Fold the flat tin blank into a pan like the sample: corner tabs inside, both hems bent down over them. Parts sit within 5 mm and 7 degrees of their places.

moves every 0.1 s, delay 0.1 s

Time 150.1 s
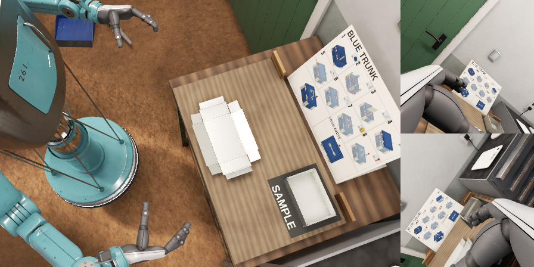C571 R479732272538512592585535461096t515488623i521606624m504606625e382740275 L454730402556507418418493443096t515512623i521394624m504394625e338738446

hold
B501497502
B503488507
B507476515
B511465522
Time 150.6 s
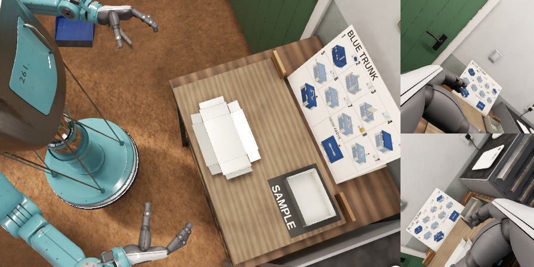C571 R483731271536512593586535462096t515488623i521606624m504606625e385740271 L455730400558507419419493441096t515512623i521394624m504394625e338738441

B514456528
B517448533
B519443536
B519440538
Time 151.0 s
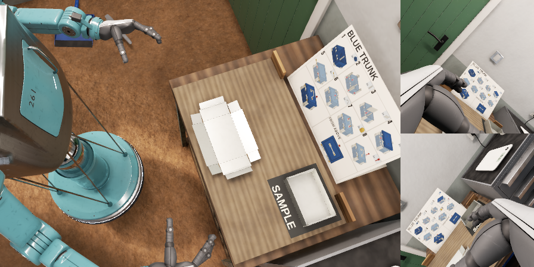C571 R503732259525512596590535472096t515488623i521606624m504606625e403740252 L460730385567507426426493433096t515512623i521394624m504394625e339738417

B519439539
B519441538
B518445535
B516452531
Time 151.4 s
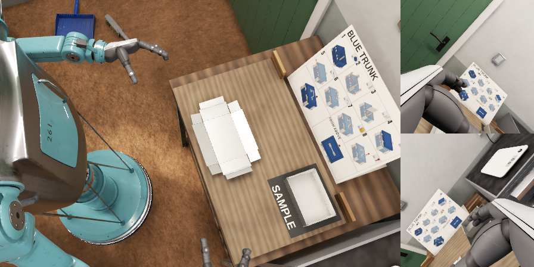C571 R524732251514512598592535483096t515488623i521606624m504606625e425740232 L468730371575507434434493425096t515512623i521394624m504394625e343738389

B513460526
B510469519
B506480512
B502492506
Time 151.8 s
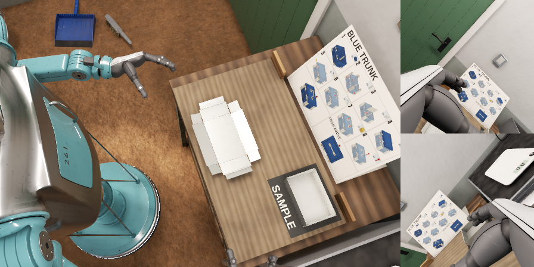C571 R534732247509512599593535488096t515488623i521606624m504606625e439740222 L472730365578508438438493422096t515512623i521394624m504394625e347738373

hold
hold
hold
hold
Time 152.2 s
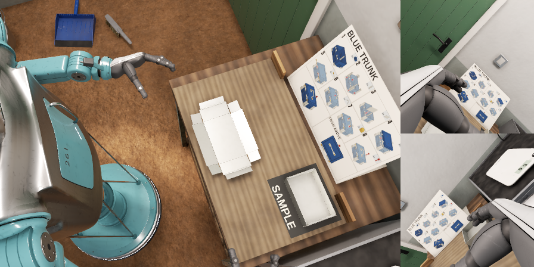C571 R533732249509512599593535487096t515488623i521606624m504606625e439740223 L471730366578507438438493422096t515512623i521394624m504394625e347738373

hold
hold
hold
hold
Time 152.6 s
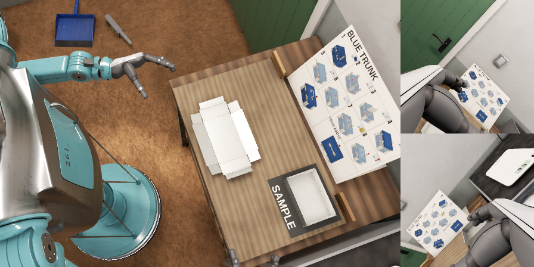C571 R533732248509512599593535487096t515488623i521606624m504606625e439740223 L471730366578507438438493422096t515512623i521394624m504394625e347738373

hold
R501501502499500500500
R503502507497499500500
R506504513494499500500
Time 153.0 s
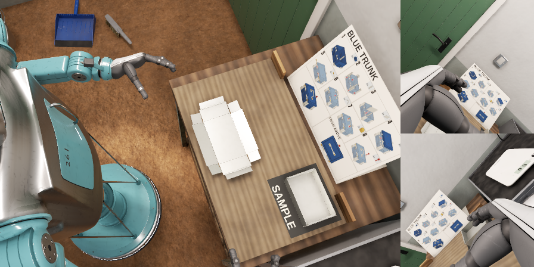C571 R534733250508515599593534487096t515488623i521606624m504606625e440740223 L471730365578507438438493422096t515512623i521394624m504394625e347738373

R509507520490498500500e507497498
R511509527487498500500e509496497
R512511532483498498500e511496497
R512512536480497496500e512495498
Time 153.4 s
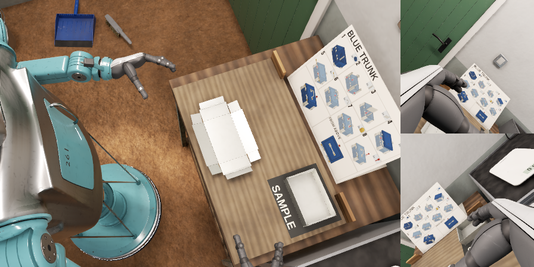C571 R539738262506535593594530483096t515488623i521606624m504606625e443738222 L471730365578507438438493422096t515512623i521394624m504394625e347738373

R511511539479496494500e514494497
R508511542478496491500e514494497
R506509543477495487500e514494497
R502508543477493485500e514492497
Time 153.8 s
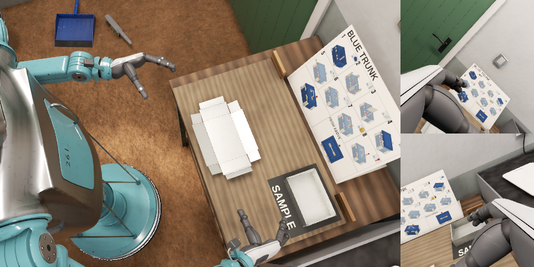C571 R542743279507563578598509484096t515488623i521606624m504606625e449736221 L471730365578507438438493422096t515512623i521394624m504394625e347738373

R498506543478492483500e513492497
R494505542480491481500e512492496
R489504541482489480500e511492495
R485503539485488480500e510492495
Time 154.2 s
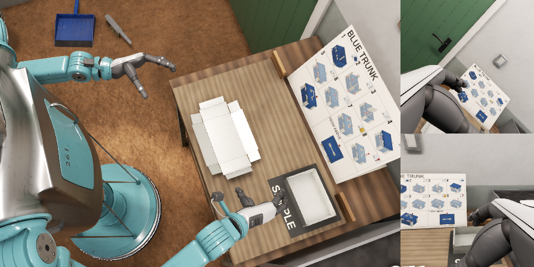C571 R540745294516578561598483496096t515488623i521606624m504606625e454732219 L471730365578507438438493422096t515512623i521394624m504394625e347738373

R481503536487487482500e509493496
R479504532489487484500e508494496
R479504528492488486500e506494496
R480504522494490488500e505495496
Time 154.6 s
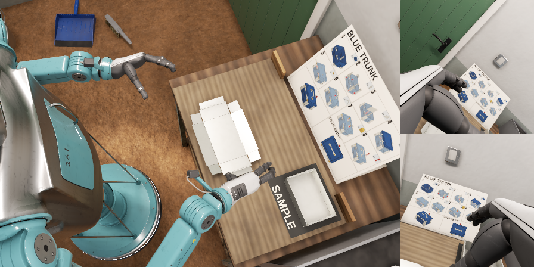C571 R532747307526582551590460518096t515488623i521606624m504606625e458730218 L471730365578507438438493422096t515512623i521394624m504394625e347738373

R483503517495492491500e504496497
R488503511497494494500e503497498
R494502505499496497500
R498501502
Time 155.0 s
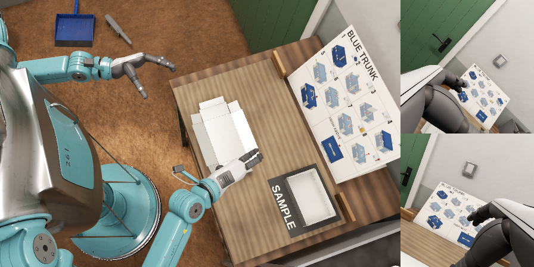C571 R527748312530582550583453528096t515488623i521606624m504606625e459729217 L471730365578507438438493422096t515512623i521394624m504394625e347738373

hold
hold
hold
L504502501504501501500
L509504503509502502500
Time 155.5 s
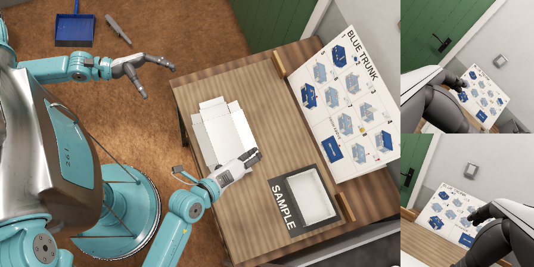C571 R527748313529582550583453529096t515488623i521606624m504606625e459729217 L472730365578509438438494422096t515512623i521394624m504394625e348738374

L515506505514503503500
L517507505517504503500
L518507505518504503500
L518508506518504503500
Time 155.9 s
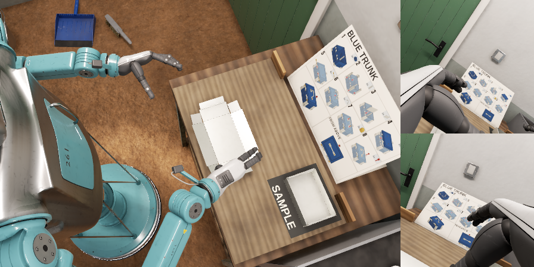C571 R527748313529582550583453529096t515488623i521606624m504606625e459729217 L478734368574526438434509425096t515512623i521394624m504394625e356739382

L519508506519504504500
L519508505519504504500
L518508505518504504500
L518507505518504503500
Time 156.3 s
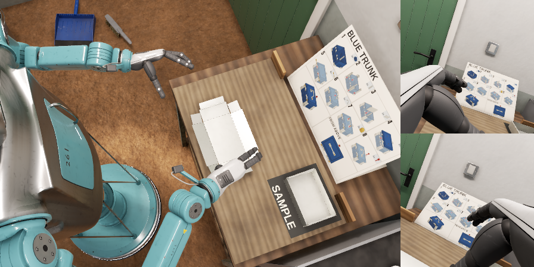C571 R527748313529582550583453529096t515488623i521606624m504606625e459729217 L485738370569544443430523433096t515512623i521394624m504394625e365739391

L518507505518504503500
L518508504518504504500
R500500499499500501500 L518508504518504504500
L518508504518504503500
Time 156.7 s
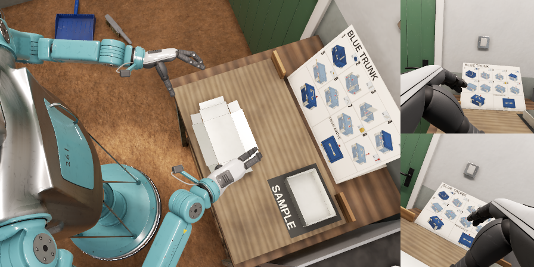C571 R527748313529582550583453529096t515488623i521606624m504606625e459728217 L492742372563562453424535445096t515512623i521394624m504394625e375737398

R500499500500500500500 L518508505518504503500
L518508504518504504500e525492514
L517508503517504504500
L515507503515503503500
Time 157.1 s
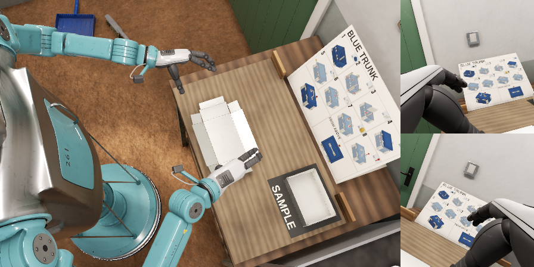C571 R527748312529582549584453529096t515488623i521606624m504606625e459728217 L500746375557575468419544460096t515512623i521394624m504394625e386734403

L512505503512503502500
L509504502510502502500
L505503501
L502501500
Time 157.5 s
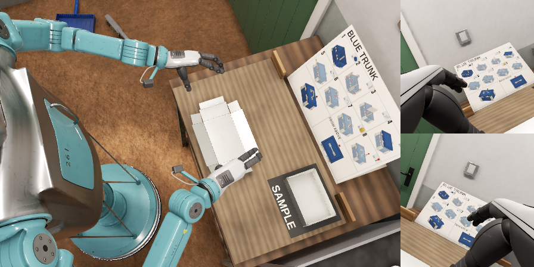C571 R527748312529582549584453529096t515488623i521606624m504606625e459728217 L504748376553582479417547471096t515512623i521394624m504394625e391733404

hold
hold
R500501500 L500500500
R500505500e495508503 L500504500500501500500e499506496
R500511500e491520507 L500511500e498516492
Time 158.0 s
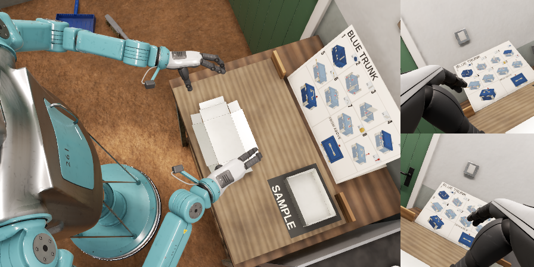C571 R527748312529582549584453529096t515488623i521606624m504606625e458729217 L505748376553582479417547471096t515512623i521394624m504394625e391734403

R500519500e490529508 L500519500e498526489
R500524500e490533508 L500525499e498530488
R501528500e490533508 L501528500e498530489
R500526500e491531508 L500526500e498528491
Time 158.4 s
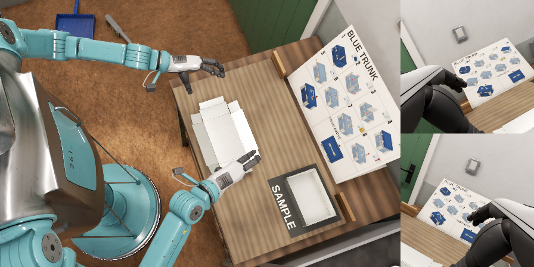C571 R527759312529582550584453529096t515488623i521606624m504606625e454742220 L505759376553582478416547471096t515512623i521394624m504394625e390746399

R500523500e494528506 L500523500e499526493
R500520500e496526505 L500520500e500525494
R500520500e497526505 L500520500e500525495
R500521500e496527505 L500521500e500525495
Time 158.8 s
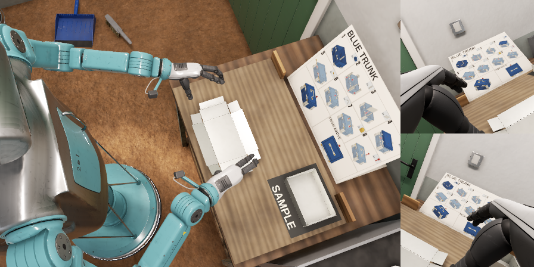C571 R527768312529582549584453529096t515488623i521606624m504606625e452754223 L505768376553582478416547471096t515512623i521394624m504394625e389756396

R500521500e496527505 L500521500e500525495
R500521500e495527506 L500521500e500525494
R500520500e495527507 L500520500e500525493
R500515500e496526506 L500515500e501525494
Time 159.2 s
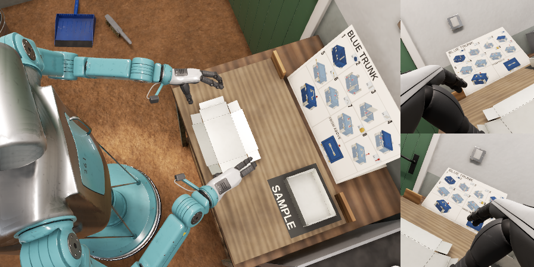C571 R527777312529582549584453529096t515488623i521606624m504606625e449765225 L505777376553582478416547471096t515512623i521394624m504394625e389767394

R500508500e497520506 L500508500e502519494
R500502500e497510505
hold
hold
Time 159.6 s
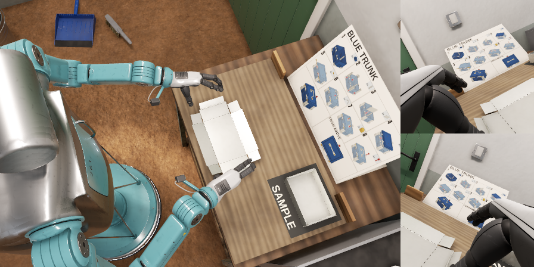C571 R527778312529582550584453529096t515488623i521606624m504606625e448771227 L505779376553582479416547471096t515512623i521394624m504394625e390772392

hold
hold
R500514502 L502514497
R500527504 L503526495500499500500
